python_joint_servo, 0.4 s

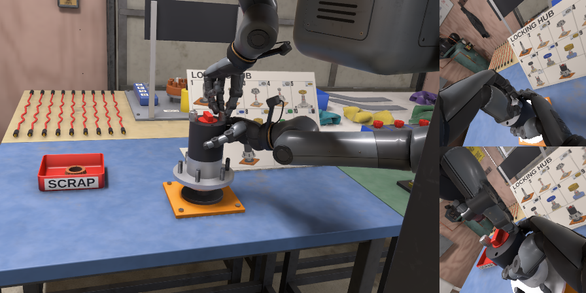R joints -24 -3 -31 94 -23 -1 92, 479 20 169, 44 85 -29, 88 -47 -5, 76, tips 10 1 123, 28 93 125, 6 95 125, -17 96 121. L joints 116 20 -124 105 -118 52 -51, 468 -13 236, 1 0 -100, -100 -10 -1, 14, tips 17 -31 123, 25 -63 125, 6 -59 125, -14 -43 56. Torso joints 909. Base. Camera -294 539 505, 76 -55 -36, -56 -83 8
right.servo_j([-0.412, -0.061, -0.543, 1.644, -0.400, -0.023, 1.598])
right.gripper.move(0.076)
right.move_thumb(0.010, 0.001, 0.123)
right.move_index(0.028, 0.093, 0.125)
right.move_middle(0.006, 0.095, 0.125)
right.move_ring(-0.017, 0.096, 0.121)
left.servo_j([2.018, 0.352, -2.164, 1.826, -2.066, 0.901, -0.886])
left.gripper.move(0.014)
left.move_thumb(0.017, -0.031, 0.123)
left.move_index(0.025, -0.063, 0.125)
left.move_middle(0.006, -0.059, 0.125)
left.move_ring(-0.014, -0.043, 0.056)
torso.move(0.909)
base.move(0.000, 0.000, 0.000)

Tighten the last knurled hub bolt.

right.servo_j([-0.410, -0.055, -0.546, 1.648, -0.396, -0.026, 1.604])
right.gripper.move(0.062)
right.move_thumb(0.018, 0.043, 0.119)
right.move_index(0.027, 0.068, 0.124)
right.move_middle(0.004, 0.081, 0.124)
right.move_ring(-0.017, 0.091, 0.121)
left.servo_j([1.962, 0.285, -2.090, 1.667, -1.774, 1.163, -0.727])
left.gripper.move(0.024)
left.move_thumb(0.017, -0.025, 0.123)
left.move_index(0.025, -0.067, 0.124)
left.move_middle(0.006, -0.068, 0.125)
left.move_ring(-0.014, -0.042, 0.061)
